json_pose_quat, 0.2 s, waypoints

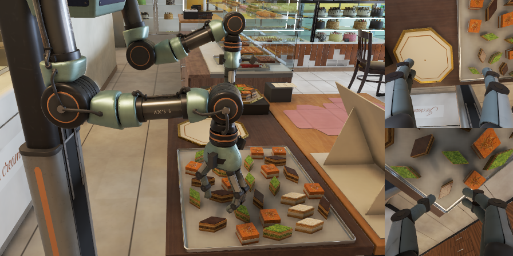R 401 -244 93, 0 0 -100, 82 -57 0, 51, tips 0 -35 145, 12 34 146, -12 34 146. L 437 219 202, 0 0 -100, 0 -100 0, 126, tips 0 75 145, 12 -74 147, -12 -74 147. Base. Camera 375 -863 546, -6 91 -41, 100 7 1
{"right": {"position": [0.401, -0.244, 0.093], "rotation": [0.001, -0.885, -0.466, 0.001], "gripper": 0.051, "thumb": [0.000, -0.035, 0.145], "index": [0.012, 0.034, 0.146], "middle": [-0.012, 0.034, 0.146]}, "left": {"position": [0.437, 0.219, 0.202], "rotation": [0.000, 1.000, 0.000, -0.001], "gripper": 0.126, "thumb": [0.000, 0.075, 0.145], "index": [0.012, -0.074, 0.147], "middle": [-0.012, -0.074, 0.147]}, "base": [0.000, 0.000, 0.000]}

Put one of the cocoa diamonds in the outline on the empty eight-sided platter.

{"right": {"position": [0.385, -0.248, 0.079], "rotation": [0.001, -0.933, -0.359, 0.001], "gripper": 0.052, "thumb": [0.000, -0.035, 0.146], "index": [0.012, 0.034, 0.147], "middle": [-0.012, 0.034, 0.147]}}
